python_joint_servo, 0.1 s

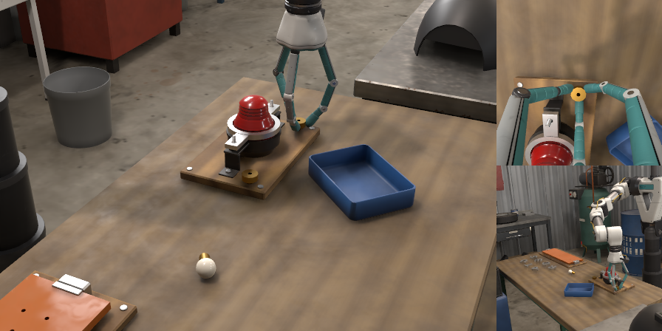R joints 73 -11 -94 43 -101 78 -94, 543 212 29, 0 0 -100, 86 -50 0, 20, tips 0 -17 199, 14 7 199, -14 8 199. Torso joints 473. Camera 892 -820 577, -34 79 -51, 92 39 -1
arm.servo_j([1.280, -0.199, -1.638, 0.750, -1.768, 1.354, -1.635])
arm.gripper.move(0.020)
arm.move_thumb(0.000, -0.017, 0.199)
arm.move_index(0.014, 0.007, 0.199)
arm.move_middle(-0.014, 0.008, 0.199)
torso.move(0.473)

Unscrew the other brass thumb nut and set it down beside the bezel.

arm.servo_j([1.279, -0.200, -1.638, 0.748, -1.769, 1.353, -1.636])
arm.gripper.move(0.022)
arm.move_thumb(0.000, -0.018, 0.199)
arm.move_index(0.014, 0.008, 0.199)
arm.move_middle(-0.015, 0.009, 0.199)
